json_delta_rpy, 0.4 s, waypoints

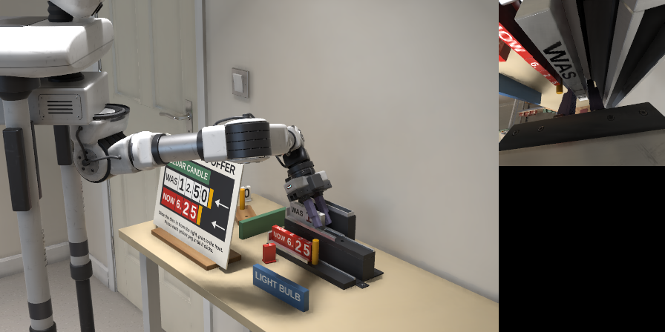R 749 112 97, 37 -46 -81, 78 63 0, 21. Base. Camera 617 -1460 753, -3 95 -31, 100 3 0

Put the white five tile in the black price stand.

{"arm": {"position": {"x": -0.3, "y": 0.0, "z": 10.3}, "rotation": {"roll": 0.0, "pitch": 0.1, "yaw": 0.0}}, "base": {"forward": 0.0, "left": 0.1, "turn_left": 0.0}}
